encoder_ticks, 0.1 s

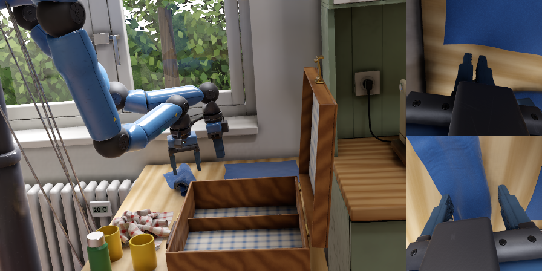R joints -31 11 89 1 -93 -39, 457 22 57, 8 8 -99, 94 -34 5, 70. L joints -15 30 61 2 -85 -18, 612 66 62, 9 -6 -99, -54 -84 0, 10. Torso joints 770. Base. Camera -185 -1514 659, 41 87 -28, 89 -45 -10
1690,2167,3058,2065,989,1608,70,1879,2386,2742,2071,1082,1844,10,770,0,0,2048

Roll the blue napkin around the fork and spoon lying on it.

1690,2168,3055,2065,992,1610,70,1879,2386,2742,2071,1082,1844,10,770,0,0,2048
